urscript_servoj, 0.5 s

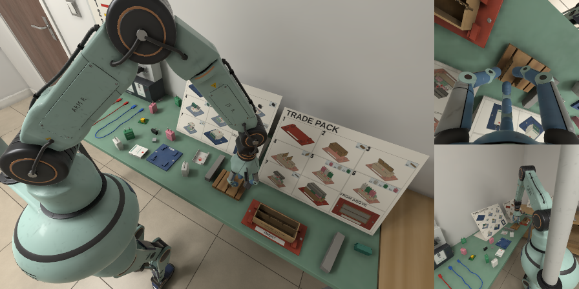R joints 48 40 104 5 34 -142, 331 -370 902, -1 0 -100, 0 100 0, 24, tips 0 -20 146, 17 10 147, -17 10 146. Torso joints 322. Base. Camera -69 -494 1537, 59 34 -73, 52 -86 2
servoj([0.8297, 0.6926, 1.8216, 0.0843, 0.5890, -2.4741])
rq_move(212)
set_thumb([0.000, -0.020, 0.146])
set_index([0.017, 0.010, 0.147])
set_middle([-0.017, 0.010, 0.146])
set_torso([0.322])
set_base([0.000, 0.000, 0.0000])

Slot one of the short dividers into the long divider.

servoj([0.8268, 0.7336, 1.8187, 0.0835, 0.5496, -2.4732])
set_index([0.018, 0.010, 0.147])
set_base([0.000, 0.000, 0.0001])
